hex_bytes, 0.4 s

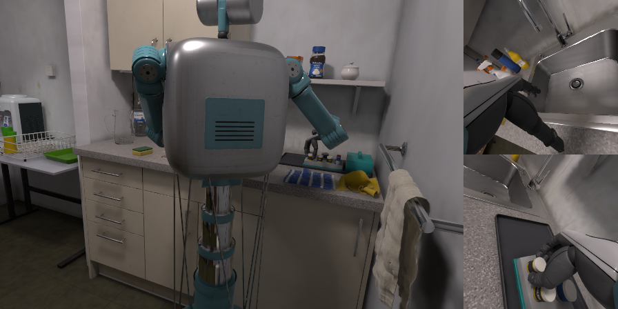R 436 354 1450, 0 100 0, -31 0 95, 34, tips 14 22 124, 21 71 125, 4 71 125. L -98 270 1378, 0 100 0, 26 0 -96, 96, tips 15 12 123, 21 -106 124, 4 -106 125. Base. Camera 706, 1 25 97, 100 -5 0

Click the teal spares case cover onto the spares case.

7C57E26297FD8008AEA46800800800800800800800800800800800800800800800000800800800800800800800800800800800800
